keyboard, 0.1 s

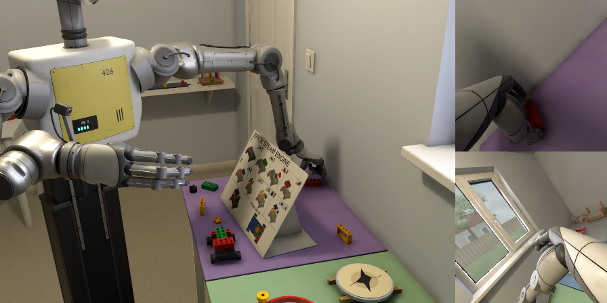R -115 324 721, 85 25 47, 52 -17 -84, 104, tips 9 -10 133, 25 112 135, 7 113 135, -11 113 131. L 314 857 1641, 1 100 0, -100 1 3, 36, tips 13 -15 134, 17 -88 135, 6 -47 76, -11 -44 68. Base. Camera 879, -1 40 92, 100 4 0

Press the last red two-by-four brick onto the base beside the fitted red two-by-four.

L> d1 r6 x14 thumb 0 -2 -2 index 0 1 -1 middle 0 0 -1 ring 0 0 -1
